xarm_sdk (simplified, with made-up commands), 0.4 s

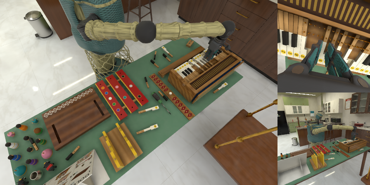R 927 92 147, -1 1 -100, -39 -92 0, 19. Base. Camera 873 -785 890, -27 41 -87, 85 53 -1
arm.set_servo_cartesian([926.6, 92.2, 147.4, -179.9, 0.8, -22.9])
arm.set_gripper_position(145)
base.move(0.0, 0.0, 0.0)

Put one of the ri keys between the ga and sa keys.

arm.set_servo_cartesian([917.2, 45.4, 210.2, -179.8, 0.4, -34.4])
arm.set_gripper_position(365)
